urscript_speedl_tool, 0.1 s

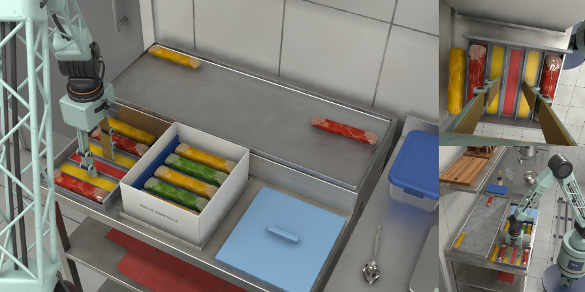R -332 1179 1180, 0 100 0, -47 0 -88, 66. Base. Camera 1209, 0 69 72, 100 0 0

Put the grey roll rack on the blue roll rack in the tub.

speedl(in_tool([0.000, 0.000, 0.000, 0.00, 0.00, 0.00]), a=5)
rq_move(194)
set_base([0.000, 0.000, 0.00])
